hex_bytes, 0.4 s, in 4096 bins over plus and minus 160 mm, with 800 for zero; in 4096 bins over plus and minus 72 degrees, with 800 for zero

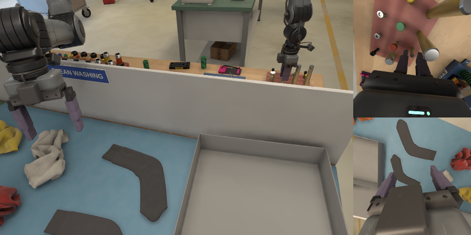R -300 343 376, 4 97 -24, -99 0 -16, 94. L 444 646 962, 0 100 0, -8 0 -100, 24. Base. Camera 727, -6 66 75, 100 9 0

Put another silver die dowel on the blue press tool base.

8008008008008008000007F480696A800800800BF0800800800
